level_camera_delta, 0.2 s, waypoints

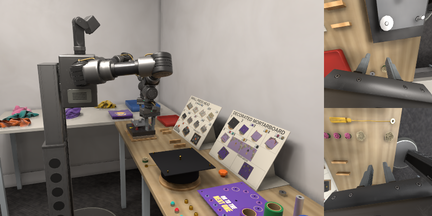R -65 444 1357, 0 100 0, -84 0 -55, 29. L -131 485 1852, 0 100 0, -100 0 4, 44. Base. Camera 611, 0 23 97, 100 -1 0

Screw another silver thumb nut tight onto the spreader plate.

R500500500500500500500 L500514544500453500500 B500500500
